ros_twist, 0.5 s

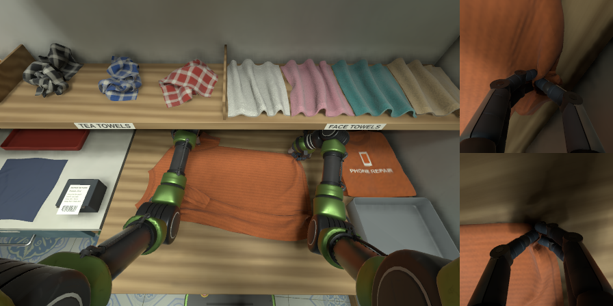R 641 -299 27, 24 -3 -97, -13 -99 0, 0, tips 0 -5 145, 12 6 147, -12 8 145. L 727 160 30, 16 -2 -99, 95 27 14, 0, tips 0 6 146, 12 -6 147, -12 -8 147. Base. Head 0 54. Camera 108 -1 802, 58 0 -82, 0 -100 0

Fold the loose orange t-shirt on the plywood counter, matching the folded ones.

right_twist: {linear: {x: -0.048, y: 0.007, z: 0.036}, angular: {x: -0.05, y: -0.49, z: 0.00}}
right_gripper: {position: 0.000}
right_thumb: {thumb_x: 0.000, thumb_y: 0.000, thumb_z: 0.000}
right_index: {index_x: 0.000, index_y: 0.000, index_z: 0.000}
right_middle: {middle_x: 0.000, middle_y: 0.000, middle_z: 0.000}
left_twist: {linear: {x: -0.061, y: 0.008, z: 0.056}, angular: {x: -0.06, y: -0.53, z: -0.01}}
left_gripper: {position: 0.000}
left_thumb: {thumb_x: 0.000, thumb_y: 0.000, thumb_z: 0.000}
left_index: {index_x: 0.000, index_y: 0.000, index_z: 0.000}
left_middle: {middle_x: 0.000, middle_y: 0.000, middle_z: 0.000}
cmd_vel: {linear: {x: 0.000, y: 0.000}, angular: {z: 0.000}}
head: {pan: 0.00, tilt: 0.00}
